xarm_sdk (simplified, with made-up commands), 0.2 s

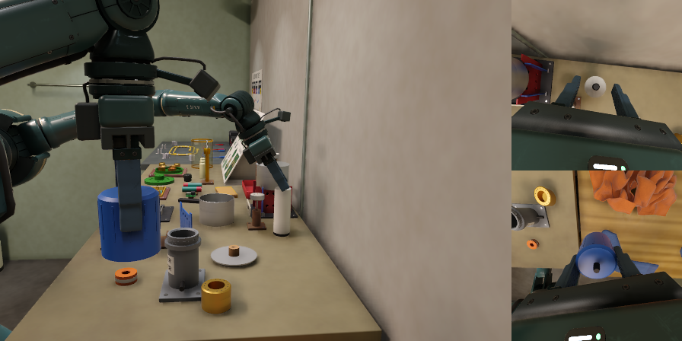R 447 -319 1055, 0 0 -100, 27 -96 0, 61. L 698 161 972, 52 -5 -85, -10 -99 0, 58. Base. Camera 541 -732 1181, 10 98 -20, 99 -10 2
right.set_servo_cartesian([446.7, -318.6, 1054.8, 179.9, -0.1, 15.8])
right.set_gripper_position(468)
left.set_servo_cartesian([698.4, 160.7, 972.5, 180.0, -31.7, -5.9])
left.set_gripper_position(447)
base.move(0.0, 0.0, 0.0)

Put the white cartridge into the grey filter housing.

right.set_servo_cartesian([446.7, -318.6, 1055.0, 179.9, -0.1, 15.8])
right.set_gripper_position(396)
left.set_servo_cartesian([698.5, 160.7, 952.5, 180.0, -31.9, -5.8])
base.move(-0.2, -0.1, 0.0)
